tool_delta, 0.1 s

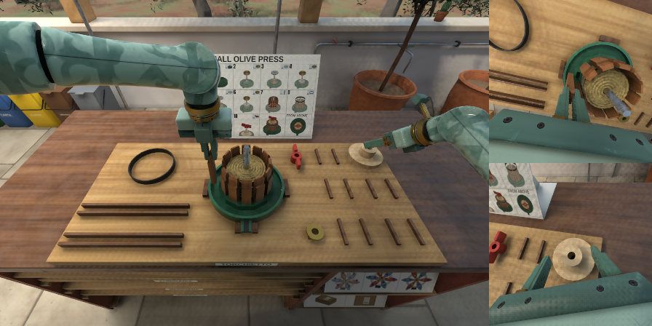R 421 437 486, -25 77 59, 92 0 38, 75. L -84 367 360, -1 100 0, 100 1 1, 8. Base. Head 0 48. Camera 552, 0 74 67, 100 0 0

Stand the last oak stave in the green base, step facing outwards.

R500500500 L503504505499500500492 B500500500
